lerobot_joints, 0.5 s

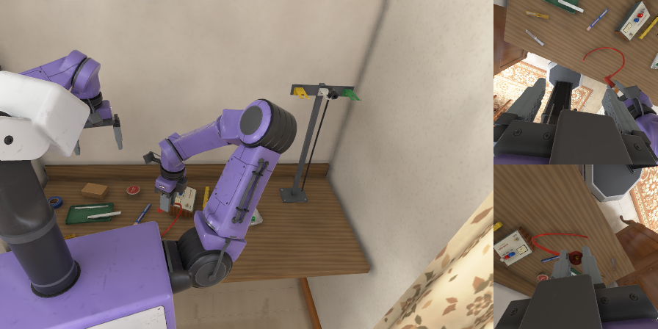R joints 168 31 10 130 132 52 -34, 409 -220 270, 2 15 -99, -76 64 8, 22. L joints 132 1 76 66 92 119 -157, 482 -62 466, 0 0 -100, 0 -100 0, 94. Torso joints 817. Base. Camera -275 -143 986, 70 -34 -63, -36 -93 10
{"right_j1.pos": 168.1, "right_j2.pos": 31.0, "right_j3.pos": 9.9, "right_j4.pos": 129.9, "right_j5.pos": 131.8, "right_j6.pos": 52.3, "right_j7.pos": -34.4, "right_grip.pos": 23, "left_j1.pos": 131.5, "left_j2.pos": 0.8, "left_j3.pos": 76.5, "left_j4.pos": 66.1, "left_j5.pos": 91.8, "left_j6.pos": 118.7, "left_j7.pos": -157.4, "left_grip.pos": 100, "t1.pos": 817.4, "forward.pos": 0.0, "left.pos": 0.0, "turn_left.pos": 0.0}

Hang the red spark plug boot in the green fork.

{"right_j1.pos": 173.1, "right_j2.pos": 69.8, "right_j3.pos": 25.1, "right_j4.pos": 128.6, "right_j5.pos": 94.1, "right_j6.pos": 92.5, "right_j7.pos": -7.3, "right_grip.pos": 22, "left_j1.pos": 131.7, "left_j2.pos": 1.2, "left_j3.pos": 76.6, "left_j4.pos": 66.6, "left_j5.pos": 91.8, "left_j6.pos": 118.6, "left_j7.pos": -157.3, "left_grip.pos": 100, "t1.pos": 816.6, "forward.pos": 0.0, "left.pos": 0.0, "turn_left.pos": 0.0}
